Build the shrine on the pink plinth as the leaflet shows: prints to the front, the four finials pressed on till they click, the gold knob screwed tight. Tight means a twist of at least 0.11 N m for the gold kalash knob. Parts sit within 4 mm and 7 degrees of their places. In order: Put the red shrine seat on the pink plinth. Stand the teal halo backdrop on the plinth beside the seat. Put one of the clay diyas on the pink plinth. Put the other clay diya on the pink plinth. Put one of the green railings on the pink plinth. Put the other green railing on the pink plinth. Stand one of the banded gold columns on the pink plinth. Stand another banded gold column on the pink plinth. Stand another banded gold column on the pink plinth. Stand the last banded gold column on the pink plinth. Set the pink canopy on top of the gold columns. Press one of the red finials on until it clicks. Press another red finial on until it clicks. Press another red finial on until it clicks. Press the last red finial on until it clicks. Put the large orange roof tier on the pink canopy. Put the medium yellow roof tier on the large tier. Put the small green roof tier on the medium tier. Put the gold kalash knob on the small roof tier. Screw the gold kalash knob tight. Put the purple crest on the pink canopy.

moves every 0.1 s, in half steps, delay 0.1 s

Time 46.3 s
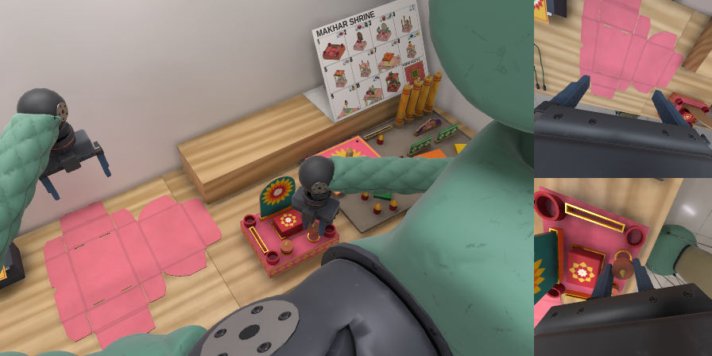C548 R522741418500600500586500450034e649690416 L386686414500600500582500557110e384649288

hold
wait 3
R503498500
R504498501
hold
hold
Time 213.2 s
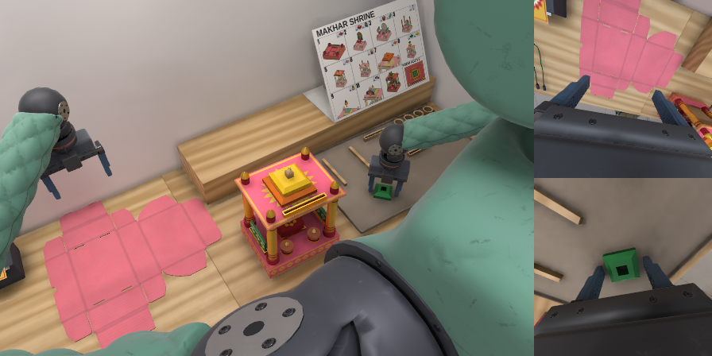C548 R579760467501600500596499473068e683638436 L387685414500600500582500557110e384649288

hold
R499496499500500500460
R499496499500500500460
R499496499500500500460
R500498497500500500490
R500496497500500500490
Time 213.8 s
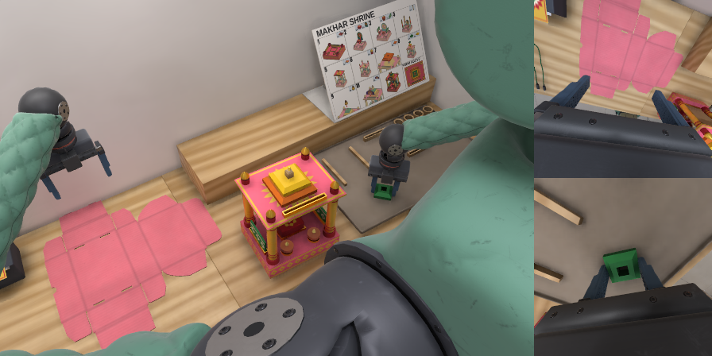C548 R579760467500600500596499473051e683638436 L387685414500600500582500557110e384649288

R500492497500500500490
R500486497
R498466496
R494442495
R485420489500496500500
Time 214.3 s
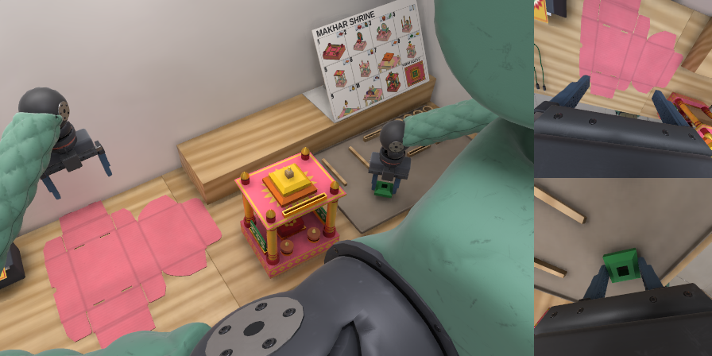C548 R579753467500600500596500473051e685635436 L387685414500600500582500557110e384649288

R477406484500492500500
R466398480500490500500e495474514
R458404475500488500500e487482518
R447408469500484500500e480494519
R443414467500482500500e471502523
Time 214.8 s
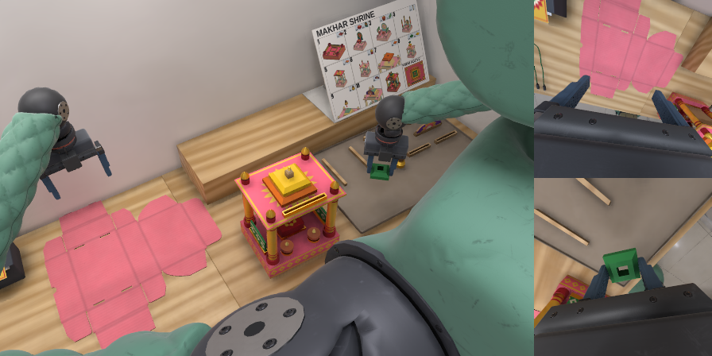C548 R569728461500600500599500483051e685627439 L387686414500600500582500557110e384649288

R437418465500482500500
R433420461499480499500
R430426458499478499500
R427430458500478500500
R426434457500478500500
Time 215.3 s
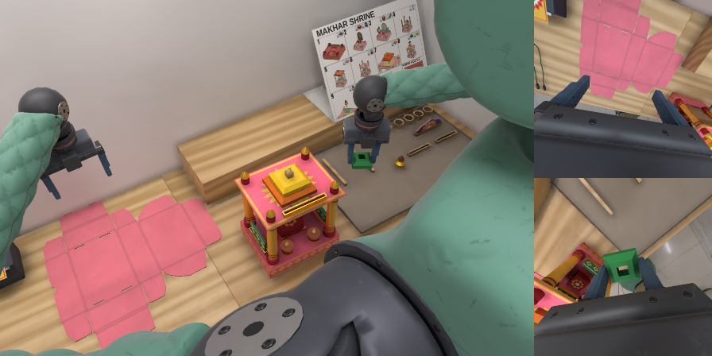C548 R551707452500600500600500503051e675630446 L387685414500600500582500557110e384649288

R424436456500476500500
R424438456500478500500e417522538
R420436454500478500500e410518540
R420438454500478500500
R420440454500476500500
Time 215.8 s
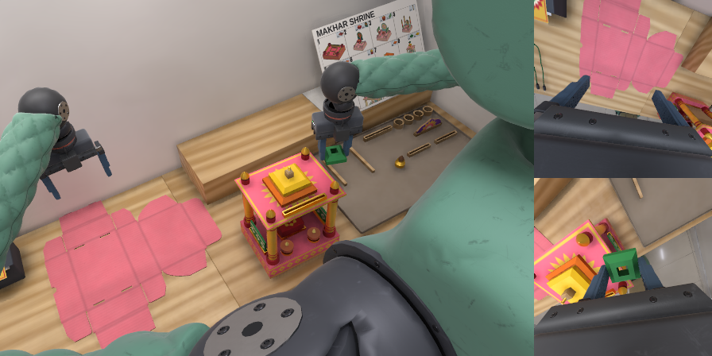C548 R529691440500600500597500524051e655635455 L386685414500600500582500557110e384649288

R421444453500474500500
R420448452500474500500
R424466456500476500500e396512525
R431486459500478500500
R456506474500488500500
